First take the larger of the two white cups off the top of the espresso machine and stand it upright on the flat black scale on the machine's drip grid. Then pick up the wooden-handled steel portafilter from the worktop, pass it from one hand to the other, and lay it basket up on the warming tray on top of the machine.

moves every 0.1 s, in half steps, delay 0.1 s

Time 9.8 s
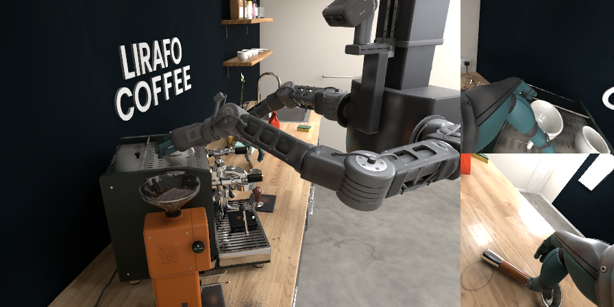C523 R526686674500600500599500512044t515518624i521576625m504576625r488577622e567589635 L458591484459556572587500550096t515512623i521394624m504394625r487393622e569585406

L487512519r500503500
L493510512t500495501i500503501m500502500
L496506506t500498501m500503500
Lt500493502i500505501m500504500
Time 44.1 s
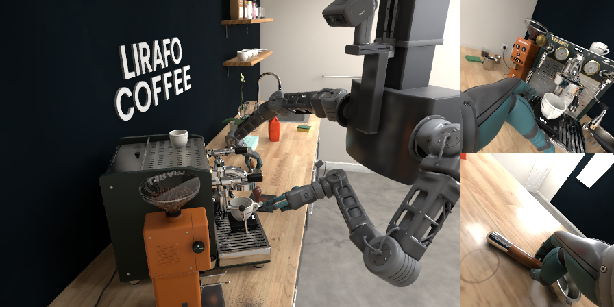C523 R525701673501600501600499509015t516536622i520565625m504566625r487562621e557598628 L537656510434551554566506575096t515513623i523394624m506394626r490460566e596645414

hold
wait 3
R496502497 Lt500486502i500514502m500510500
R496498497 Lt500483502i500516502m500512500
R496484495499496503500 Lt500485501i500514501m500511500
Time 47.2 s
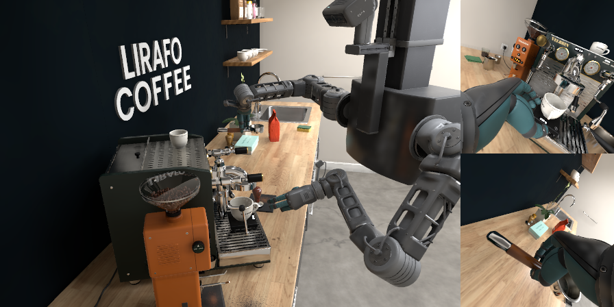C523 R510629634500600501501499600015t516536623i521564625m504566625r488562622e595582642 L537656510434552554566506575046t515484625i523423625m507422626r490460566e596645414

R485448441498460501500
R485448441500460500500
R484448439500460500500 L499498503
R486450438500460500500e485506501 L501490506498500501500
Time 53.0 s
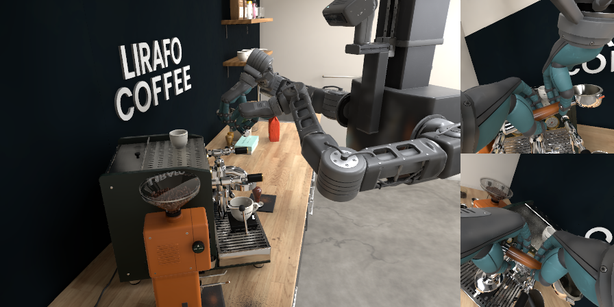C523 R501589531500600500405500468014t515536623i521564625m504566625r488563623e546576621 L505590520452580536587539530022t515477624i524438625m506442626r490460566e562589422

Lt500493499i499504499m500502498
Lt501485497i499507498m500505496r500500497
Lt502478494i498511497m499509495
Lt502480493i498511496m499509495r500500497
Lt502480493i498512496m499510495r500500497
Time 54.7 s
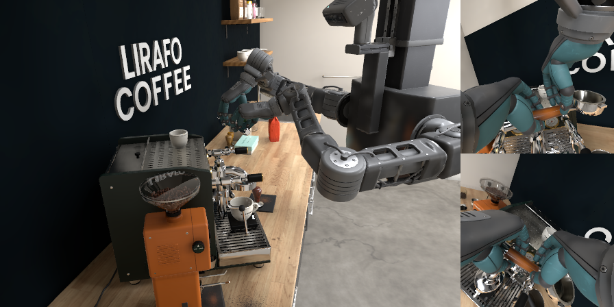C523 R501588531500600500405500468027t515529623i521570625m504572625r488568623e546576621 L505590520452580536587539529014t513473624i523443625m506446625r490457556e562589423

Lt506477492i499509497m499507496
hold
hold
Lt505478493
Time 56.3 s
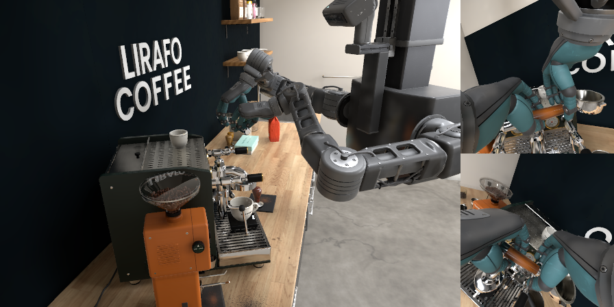C523 R501588531500600500405500468047t515516624i521578625m504578625r488579622e546576621 L505590520452580536587539529013t513473624i524442625m505446624r490457556e562589423

R495454513
R492436521
R489432538
R486444555
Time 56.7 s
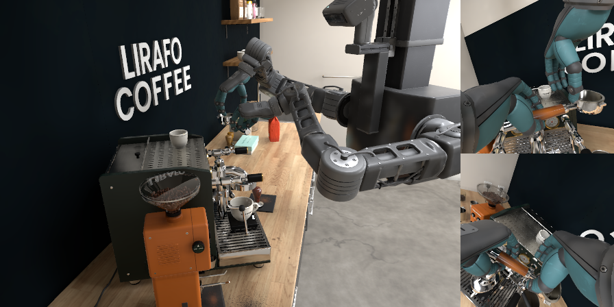C523 R500576535500600500405500468049t515515624i521579625m504579625r488580622e546573620 L505590520452580536587539529013t513473624i524442625m505446624r490457556e562589423

R484460578
R481474595 Lt507477493i498510496m500506497
R478482603 L498496496503496501500
R476486604 L495494489503492501500
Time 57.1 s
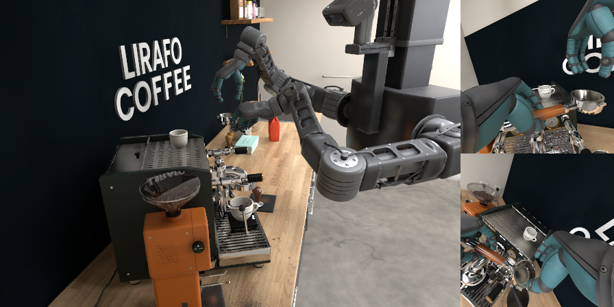C523 R496570551500600500405500468049t515515624i521579625m504579625r488580622e551574625 L505590520452580536587539530013t514473624i524442625m505446624r490457556e562589423

R477486602 L490492478503486501500
R480486594 L485488467503480501500e500488496
R486490569 L479486455504472503500e500484496
R492492544 L475482443504466503500
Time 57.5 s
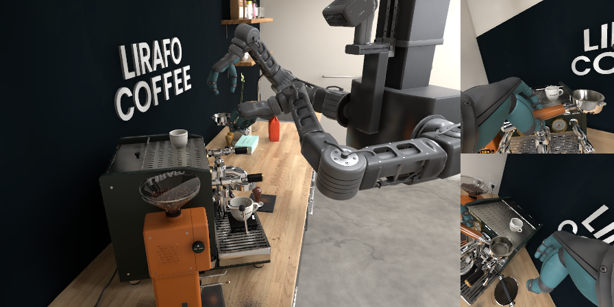C523 R492568571500600500405500468049t515515624i521579625m504579625r488580622e560577631 L503589514448579531583539540013t514473624i523442625m506446625r490457556e562588423

R494496520 L473478438504462503500
L471478439505462502500
L465482441504462505500
L461488446504464505500
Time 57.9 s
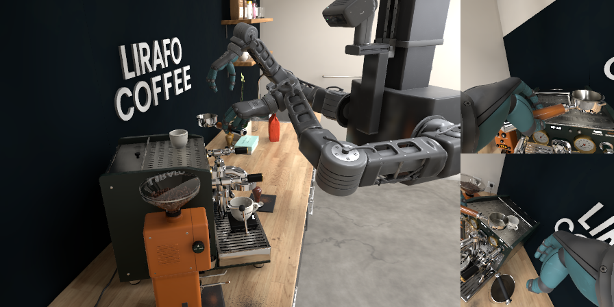C523 R491567575500600500405500468049t515515624i521579625m504579625r488580622e562577632 L497585501440578518569539561013t514473624i523442625m506446625r490457556e562586423

L451492452504470503500e497490508
L441498459504476503500e498490510
R500500500 L428504465502480504500e497488512
L423512472501486502500e498474514
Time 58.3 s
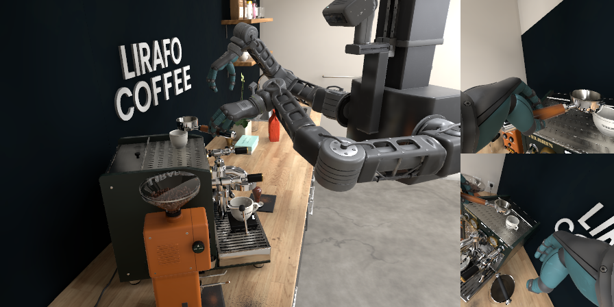C523 R491567575500600500405500468049t515515624i521579625m504579625r488580622e562577632 L485585491436577506555539574013t514473624i523442625m506446625r490457555e562584424

L426518480501490502500e497460517
L437524484501492502500e499462516
L454530491e501470511
L468538493503498501500e499494507
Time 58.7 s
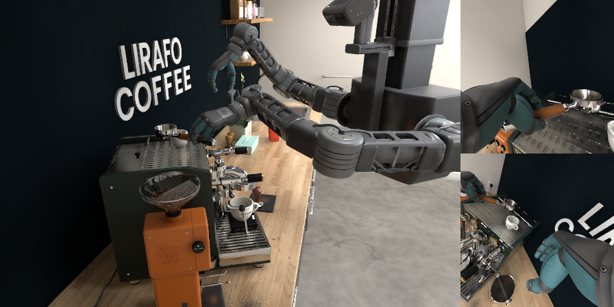C523 R491567575500600500405500468049t515515624i521579625m504579625r488580622e562577632 L470590486436577501548540578013t514473624i523442625m506446625r490457555e561576429

L485536496e497512504
L495532498e497518499
L501522502501500502500e499514498
L500512500e501502497
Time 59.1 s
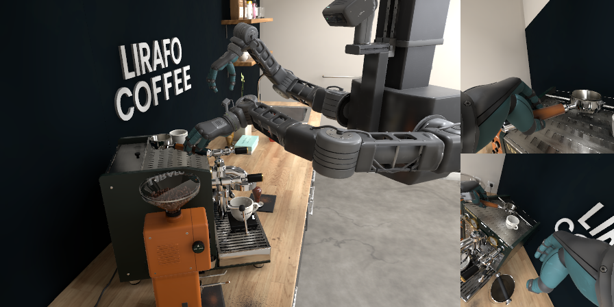C523 R491567575500600500405500468049t515515624i521579625m504579625r488580622e562577632 L468597486436577501548539579013t514473624i523442625m506446625r490457555e561578429

hold
hold
hold
L500498500502500504500
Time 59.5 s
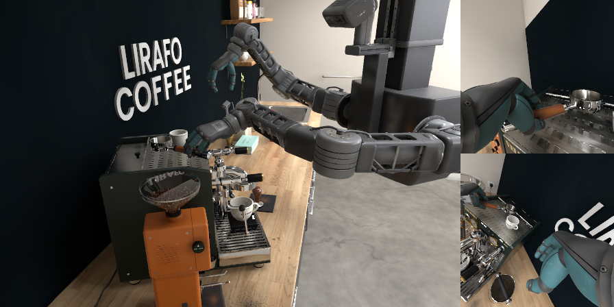C523 R491567575500600500405500468049t515515624i521579625m504579625r488580622e562578632 L468598486436577501548539579013t514473624i523442625m506446625r490457555e561579429

hold
Lt507477492i498511496
hold
L502498499499500498500
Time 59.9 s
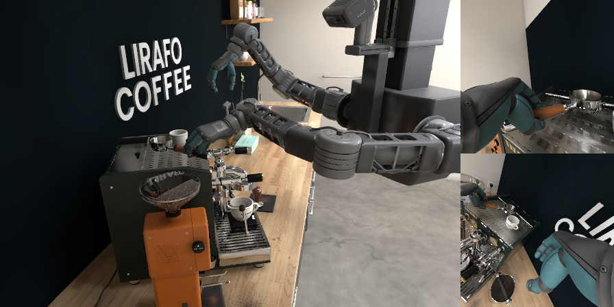C523 R491567575500600500405500468049t515515624i521579625m504579625r488580622e562578632 L468598486435576501547539579013t515473624i523442625m506446625r490457555e561579429

L504502498498500496500
L504508498498502496500
L504512498498502496500
L503514496
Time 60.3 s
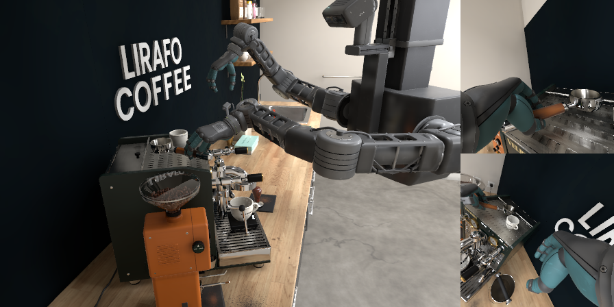C523 R491567575500600500405500468049t515515624i521579625m504579625r488580622e562578632 L469600486437578500549539578013t515472624i523442625m506446625r490457555e561579428

L501510497499500498500
L500508500
L500502500
L500500500
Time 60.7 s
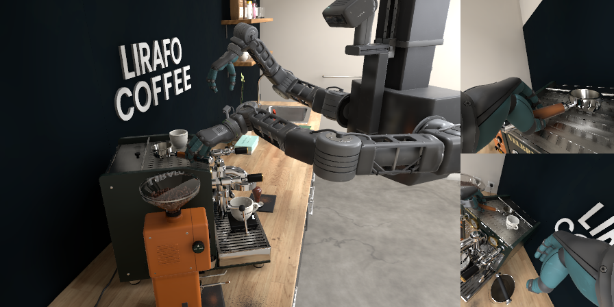C523 R491567575500600500405500468049t515515624i521579625m504579625r488580622e562578632 L469602485439579500550539577013t515472624i523442625m506446625r490457556e561580428

hold
hold
L500502500t502489497i499506498m500503499
Lt500501500i500501500m500501500
L500500500t500502500i500498500m500498500
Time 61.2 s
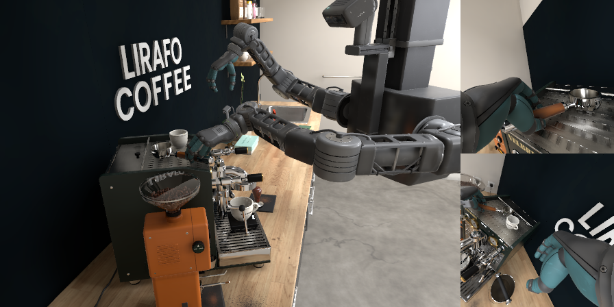C523 R491567575500600500405500468049t515515624i521579625m504579625r488580622e562578632 L469603485439579500550539577014t516472624i523441625m506446625r490457556e561580428

L500500500500500500500t500504500i500496500m500496500
L501502502t500510500i500488499m500483499r500501502
Lt500517500i500481499m500479499r500500505
Lt499519500i500485499m500478498r500501505
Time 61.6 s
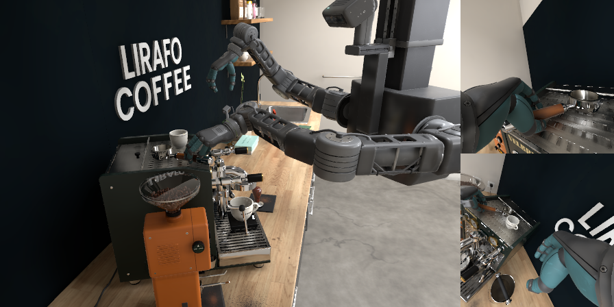C523 R491567575500600500405500468049t515515624i521579625m504579625r488580622e562578632 L469602485439579500550539577022t516475623i523436625m506439626r490457556e561580428

Lt498518500i500493500m500490500r500501505
Lt497516501m501498501r500501505
L501506502t496514500r500501504
Lt496514500r500501503
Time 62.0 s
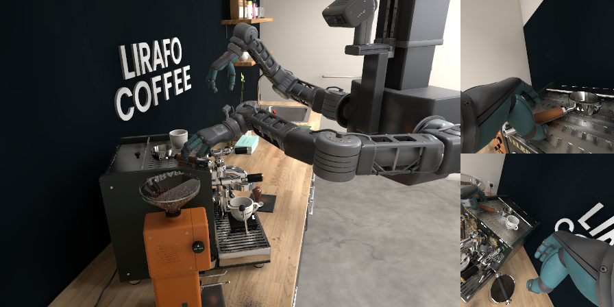C523 R491567575500600500405500468049t515515624i521579625m504579625r488580622e562578632 L469602485438579500550539577048t517485624i523422625m506421625r490459563e561580428

Lt495514500m500501500r500501502
Lt495514500
Lt495514500
Lt495514500
Lt495515500
hold
Lt494515500
hold
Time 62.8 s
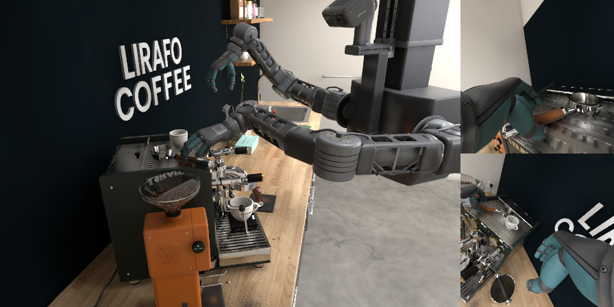C523 R491567575500600500405500468049t515515624i521579625m504579625r488580622e562578632 L469601485438579500549539578048t516486625i523422625m506422625r490460566e561580428

Lt494516499
hold
hold
hold
Lt494517498
hold
Lt493517498
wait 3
Lt495515499
Lt495514498
Lt495513498
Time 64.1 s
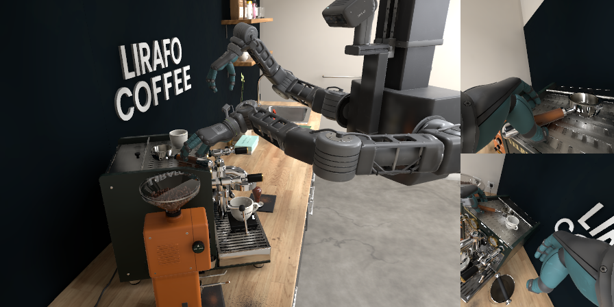C523 R491567575500600500405500468049t515515624i521579625m504579625r488580622e562578632 L469601485438579500549539578050t515487624i523422625m506422625r490460566e561580428

Lt495512498
Lt496510499
Lt497509499
Lt497507499
Lt497507499
hold
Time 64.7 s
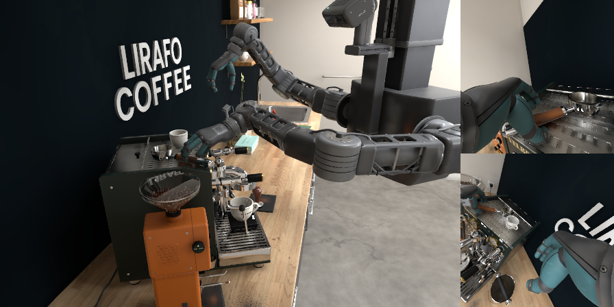C523 R491567575500600500405500468049t515515624i521579625m504579625r488580622e562578632 L469602485438579500550539578050t514487622i523422625m506422625r490460566e561580428

hold
Lt498507500
Lt498506500
hold
Lt498506501
Lt498505501
Lt499505501
hold
Lt499505500
hold
Lt499504501
Lt499503501
Lt500503501
hold
